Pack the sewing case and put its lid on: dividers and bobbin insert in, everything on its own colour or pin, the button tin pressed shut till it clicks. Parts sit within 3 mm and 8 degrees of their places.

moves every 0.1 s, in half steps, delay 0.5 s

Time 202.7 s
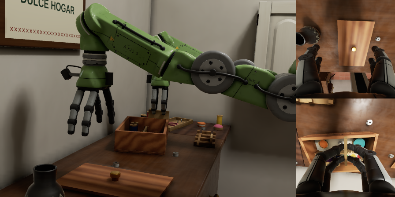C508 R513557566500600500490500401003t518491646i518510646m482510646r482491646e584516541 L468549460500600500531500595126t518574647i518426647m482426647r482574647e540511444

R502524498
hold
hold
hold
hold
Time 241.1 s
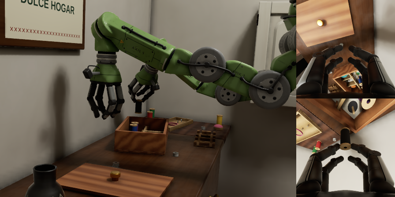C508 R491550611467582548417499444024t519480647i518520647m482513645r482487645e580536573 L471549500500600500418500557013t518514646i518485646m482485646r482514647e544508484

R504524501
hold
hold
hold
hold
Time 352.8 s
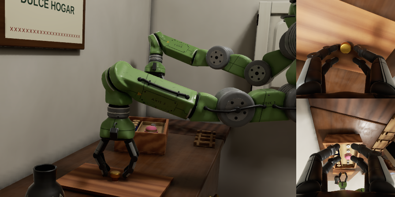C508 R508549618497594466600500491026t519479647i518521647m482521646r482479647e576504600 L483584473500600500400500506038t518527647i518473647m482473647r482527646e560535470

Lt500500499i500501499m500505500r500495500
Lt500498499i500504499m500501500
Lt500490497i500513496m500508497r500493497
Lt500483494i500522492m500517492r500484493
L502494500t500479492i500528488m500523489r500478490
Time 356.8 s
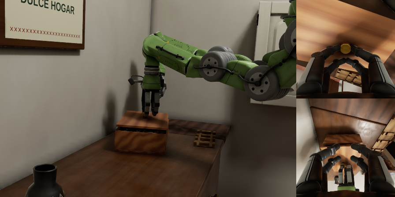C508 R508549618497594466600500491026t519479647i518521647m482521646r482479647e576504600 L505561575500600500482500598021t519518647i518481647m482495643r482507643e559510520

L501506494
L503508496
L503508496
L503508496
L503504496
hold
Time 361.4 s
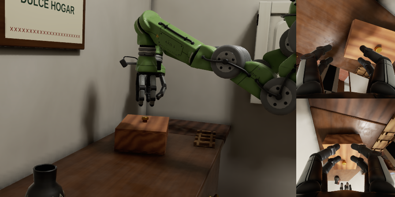C508 R508549618497594466600500491026t519479647i518521647m482521646r482479647e576504600 L500543536500600501485499599070t519543647i518458647m482457647r482543647e562506497

hold
hold
hold
hold
hold
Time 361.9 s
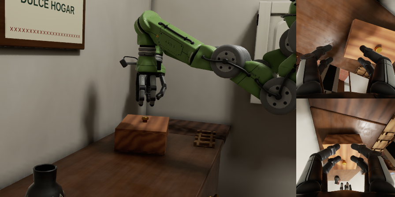C508 R508549618497594466600500491026t519479647i518521647m482521646r482479647e576504600 L500543536500600500485500599070t519543647i518458647m482457647r482543647e562506497

hold
hold
hold
hold
hold
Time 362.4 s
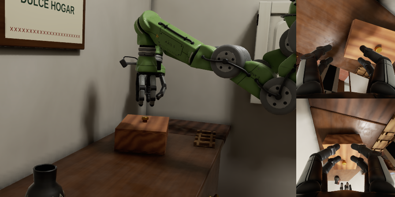C508 R508549618497594466600500491026t519479647i518521647m482521646r482479647e576504600 L500543536500600500485500599070t519543647i518458647m482457647r482543647e562506497

done
